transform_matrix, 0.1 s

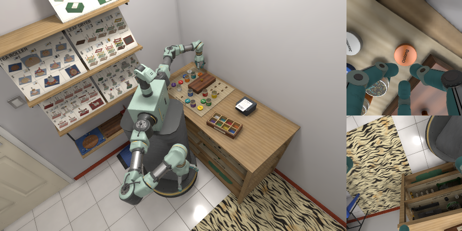R 298 -398 260, 0 0 -100, 0 100 0, 142, tips 0 -82 147, 71 41 147, -71 41 147. L 233 754 100, 0 0 -100, 90 43 0, 19, tips 0 17 147, 16 -9 147, -15 -9 146. Base. Camera 486 -814 1306, -24 60 -76, 97 21 -14
right matrix: -1.000 0.000 -0.002 0.298 0.000 1.000 0.000 -0.398 0.002 0.000 -1.000 0.260; gripper: 0.142; thumb: 0.000 -0.082 0.147; index: 0.071 0.041 0.147; middle: -0.071 0.041 0.147
left matrix: -0.428 0.904 -0.004 0.233 0.904 0.428 -0.003 0.754 -0.001 -0.005 -1.000 0.100; gripper: 0.019; thumb: 0.000 0.017 0.147; index: 0.016 -0.009 0.147; middle: -0.015 -0.009 0.146
base: 0.000 0.000 0.000

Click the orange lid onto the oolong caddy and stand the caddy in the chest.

right matrix: -1.000 0.000 -0.002 0.298 0.000 1.000 0.002 -0.398 0.002 0.002 -1.000 0.260
left matrix: -0.428 0.904 -0.004 0.233 0.904 0.428 -0.003 0.753 -0.001 -0.005 -1.000 0.099; gripper: 0.022; thumb: 0.000 0.021 0.147; index: 0.019 -0.011 0.147; middle: -0.019 -0.011 0.146
